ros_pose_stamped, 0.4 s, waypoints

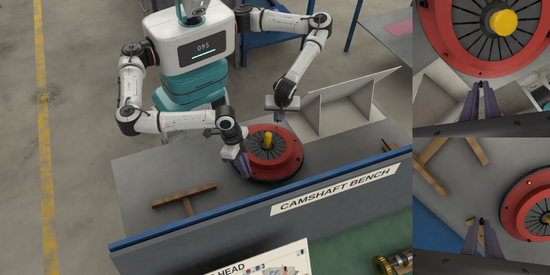R 562 -70 164, 24 18 -95, -57 82 1, 12. L 366 220 107, -28 20 -94, -58 -82 0, 11. Base. Camera 1160 -504 1203, -59 28 -75, 49 87 -5
right_pose: {position: {x: 0.5616, y: -0.0701, z: 0.1645}, orientation: {x: -0.297, y: 0.943, z: 0.048, w: 0.143}}
right_gripper: {position: 0.0121}
left_pose: {position: {x: 0.3663, y: 0.2200, z: 0.1072}, orientation: {x: -0.938, y: 0.298, z: 0.166, w: 0.054}}
left_gripper: {position: 0.0106}
base: {forward: 0.0000, left: 0.0000, turn_left: 0.000}

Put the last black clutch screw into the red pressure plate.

right_pose: {position: {x: 0.5210, y: -0.0044, z: 0.1267}, orientation: {x: -0.418, y: 0.892, z: 0.073, w: 0.154}}
right_gripper: {position: 0.0000}
left_pose: {position: {x: 0.3663, y: 0.2193, z: 0.1004}, orientation: {x: -0.938, y: 0.299, z: 0.165, w: 0.055}}
left_gripper: {position: 0.0000}
base: {forward: -0.0001, left: 0.0001, turn_left: 0.000}
